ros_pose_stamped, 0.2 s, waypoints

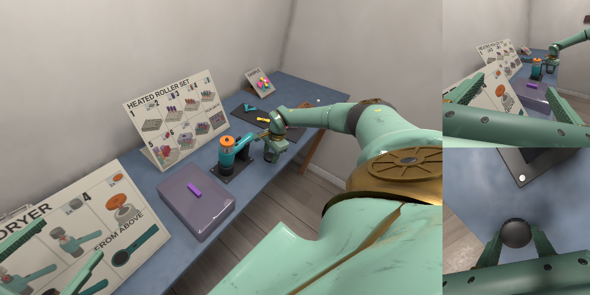R 389 -570 13, 1 0 -100, 98 -22 1, 50. L 349 83 291, 51 -85 -13, -85 -48 -23, 110. Base. Camera 99 -52 626, 54 -45 -71, -64 -77 0
right_pose: {position: {x: 0.3885, y: -0.5701, z: 0.0129}, orientation: {x: 0.781, y: 0.625, z: 0.001, w: 0.003}}
right_gripper: {position: 0.0499}
left_pose: {position: {x: 0.3492, y: 0.0828, z: 0.2908}, orientation: {x: 0.609, y: -0.444, z: 0.606, w: 0.256}}
left_gripper: {position: 0.1100}
base: {forward: 0.0000, left: 0.0000, turn_left: 0.000}

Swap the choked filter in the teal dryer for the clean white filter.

right_pose: {position: {x: 0.3888, y: -0.5702, z: 0.0159}, orientation: {x: 0.781, y: 0.625, z: 0.001, w: 0.003}}
right_gripper: {position: 0.0402}
base: {forward: 0.0000, left: 0.0001, turn_left: -0.001}
